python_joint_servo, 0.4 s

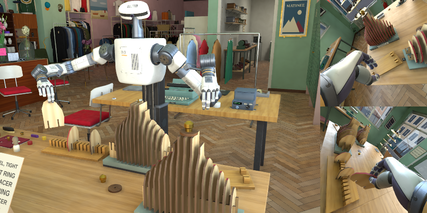R joints 25 69 -27 104 116 -53 -55, 504 -275 272, 16 33 -93, 42 83 37, 2, tips 16 40 123, 22 58 124, 5 57 122, -10 40 66, -21 39 59. L joints -25 37 66 132 53 -100 11, 284 546 300, 0 0 -100, -88 -47 0, 23, tips 15 -28 124, 23 -66 126, 6 -66 125, -10 -40 66, -22 -39 60. Torso joints 768. Base. Camera 1473 1045 637, -82 -51 -26, -53 85 -1
right.servo_j([0.435, 1.204, -0.469, 1.821, 2.019, -0.920, -0.954])
right.gripper.move(0.002)
right.move_thumb(0.016, 0.040, 0.123)
right.move_index(0.022, 0.058, 0.124)
right.move_middle(0.005, 0.057, 0.122)
right.move_ring(-0.010, 0.040, 0.066)
right.move_little(-0.021, 0.039, 0.059)
left.servo_j([-0.444, 0.647, 1.159, 2.297, 0.919, -1.745, 0.187])
left.gripper.move(0.023)
left.move_thumb(0.015, -0.028, 0.124)
left.move_index(0.023, -0.066, 0.126)
left.move_middle(0.006, -0.066, 0.125)
left.move_ring(-0.010, -0.040, 0.066)
left.move_little(-0.022, -0.039, 0.060)
torso.move(0.768)
base.move(0.000, 0.000, 0.000)

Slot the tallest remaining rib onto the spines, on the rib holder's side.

right.servo_j([0.728, 1.053, -0.601, 1.824, 1.834, -1.147, -0.751])
right.gripper.move(0.000)
right.move_thumb(0.016, 0.047, 0.121)
right.move_index(0.021, 0.054, 0.123)
right.move_middle(0.005, 0.053, 0.120)
left.servo_j([-0.443, 0.647, 1.158, 2.295, 0.919, -1.745, 0.187])
left.move_thumb(0.015, -0.027, 0.125)
left.move_ring(-0.010, -0.040, 0.067)
left.move_little(-0.021, -0.039, 0.060)
